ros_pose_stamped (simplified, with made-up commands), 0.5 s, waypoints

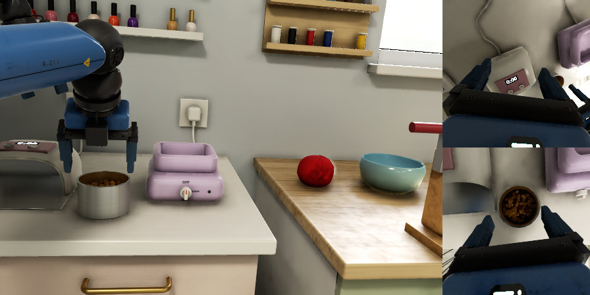R 498 -30 100, 29 36 -89, 77 -64 -1, 94. L 552 246 198, 26 -15 -95, 22 -95 21, 94. Camera 91 -588 295, 79 57 -22, 60 -80 7
right_pose: {position: {x: 0.4976, y: -0.0302, z: 0.1005}, orientation: {x: -0.879, y: -0.412, z: -0.215, w: 0.104}}
right_gripper: {position: 0.0940}
left_pose: {position: {x: 0.5519, y: 0.2464, z: 0.1984}, orientation: {x: 0.981, y: 0.125, z: 0.121, w: 0.091}}
left_gripper: {position: 0.0940}

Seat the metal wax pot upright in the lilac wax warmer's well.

right_pose: {position: {x: 0.5113, y: -0.0230, z: 0.0783}, orientation: {x: -0.874, y: -0.424, z: -0.215, w: 0.106}}
left_pose: {position: {x: 0.5518, y: 0.2463, z: 0.1984}, orientation: {x: 0.981, y: 0.125, z: 0.120, w: 0.090}}
